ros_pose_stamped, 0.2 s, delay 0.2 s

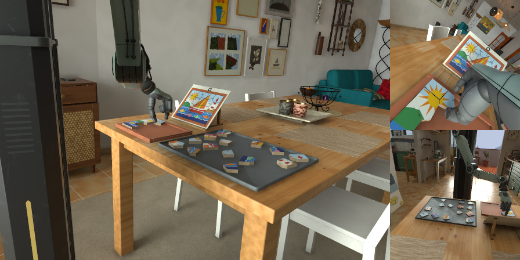R 326 616 44, 10 4 -99, 91 40 10, 30, tips 19 22 149, 20 90 150, 8 53 86, -13 49 77. Base. Camera -23 -691 371, 36 89 -27, 93 -36 5
pose: {position: {x: 0.3264, y: 0.6164, z: 0.0440}, orientation: {x: 0.546, y: 0.836, z: 0.044, w: 0.029}}
gripper: {position: 0.0300}
thumb: {thumb_x: 0.0194, thumb_y: 0.0223, thumb_z: 0.1485}
index: {index_x: 0.0195, index_y: 0.0898, index_z: 0.1502}
middle: {middle_x: 0.0077, middle_y: 0.0529, middle_z: 0.0865}
ring: {ring_x: -0.0133, ring_y: 0.0493, ring_z: 0.0773}
base: {forward: 0.0000, left: 0.0000, turn_left: 0.000}

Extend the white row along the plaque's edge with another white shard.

pose: {position: {x: 0.3475, y: 0.5497, z: 0.0645}, orientation: {x: 0.593, y: 0.804, z: 0.035, w: 0.024}}
gripper: {position: 0.0295}
thumb: {thumb_x: 0.0198, thumb_y: 0.0227, thumb_z: 0.1485}
index: {index_x: 0.0194, index_y: 0.0902, index_z: 0.1502}
middle: {middle_x: 0.0083, middle_y: 0.0523, middle_z: 0.0892}
ring: {ring_x: -0.0133, ring_y: 0.0480, ring_z: 0.0797}
base: {forward: 0.0000, left: 0.0003, turn_left: 0.000}
